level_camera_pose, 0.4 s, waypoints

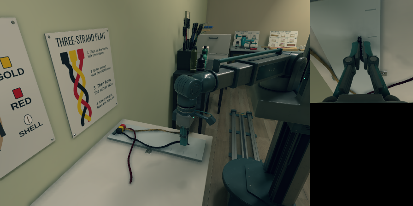R 106 438 561, -1 100 -1, -45 -1 -89, 5. Base. Camera 1271, -1 43 90, 100 2 0
R527610390499600499455499411005 B500500500

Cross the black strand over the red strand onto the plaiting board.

R533616403500600500474500403000
